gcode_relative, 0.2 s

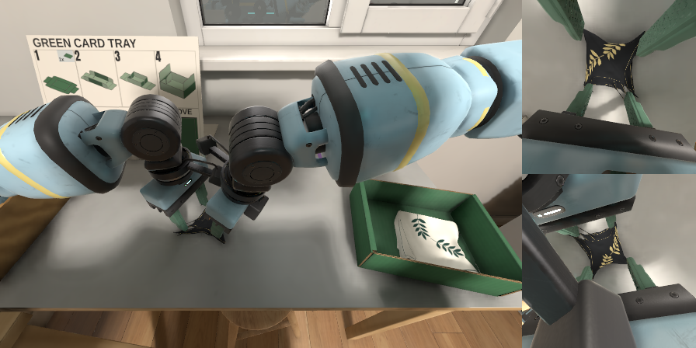R 452 64 814, 15 30 -94, 88 -47 -1, 63. L 476 144 793, 0 -1 -100, -89 46 0, 58. Base. Head 0 46. Camera 239 -1 1152, 70 0 -72, 0 -100 0

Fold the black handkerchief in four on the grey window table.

T1 G91 G1 X-2.1 Y1.2 Z-8.3 A0.1 B0.4 C0.9 S62.8
T2 G91 G1 X0.0 Y0.0 Z0.0 A0.0 B0.0 C0.0 S57.9
